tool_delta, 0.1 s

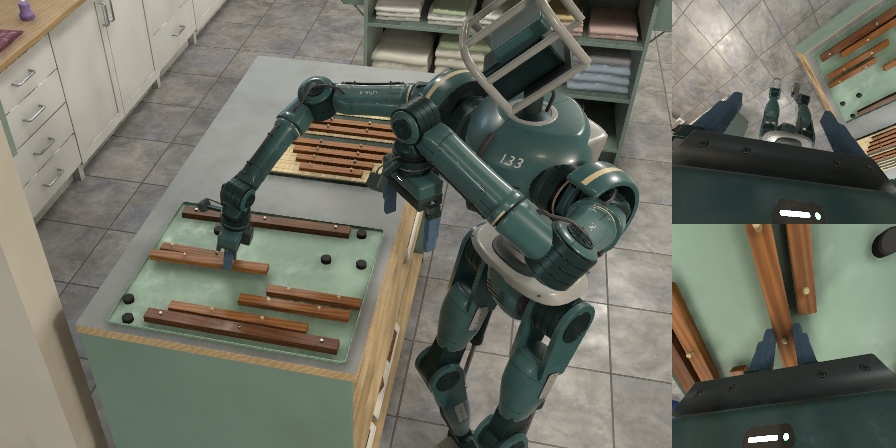R -274 1257 1412, -19 98 4, 20 0 98, 25. L 115 850 1043, 0 100 0, -50 0 87, 110. Base. Camera 1297, -1 63 78, 100 1 0

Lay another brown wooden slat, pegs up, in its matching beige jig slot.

R498527471500500500475 L499500500
